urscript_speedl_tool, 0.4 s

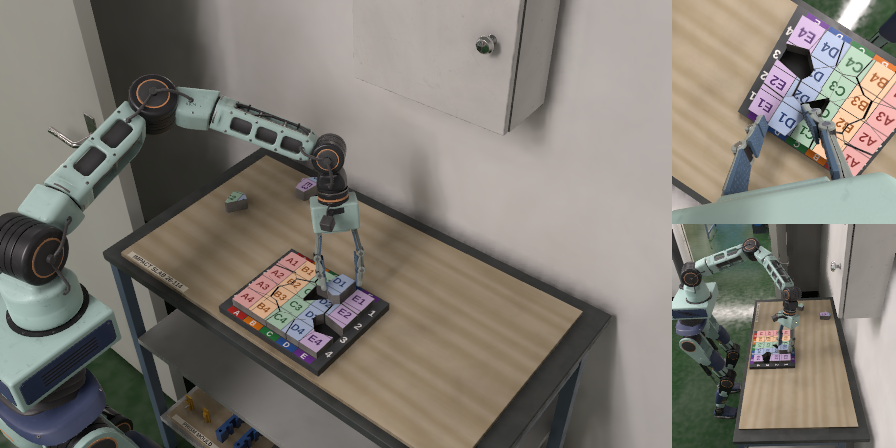R -27 1183 1209, 5 96 -26, -99 2 -12, 61. Base. Camera 2094, -2 65 76, 100 3 0

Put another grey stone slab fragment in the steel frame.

speedl(in_tool([-0.007, 0.004, 0.023, 0.08, 0.01, 0.02]), a=5)
rq_move(156)
set_base([0.000, 0.000, 0.000])
